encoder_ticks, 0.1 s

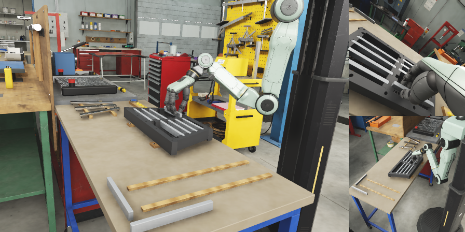R joints 18 -2 128 22 -91 -27, 511 -35 78, 5 3 -100, 95 30 6, 9, tips 19 41 149, 31 68 150, 9 70 150, -13 52 67. Torso joints 685. Base. Camera 667 1161 398, -12 -95 -28, -99 11 5
2248,2025,3502,2304,1012,1738,9,19,41,149,31,68,150,9,70,150,-13,52,67,685,0,0,2048

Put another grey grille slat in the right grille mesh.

2248,2025,3502,2303,1013,1739,9,19,42,149,31,68,150,9,71,150,-13,52,67,685,0,0,2048
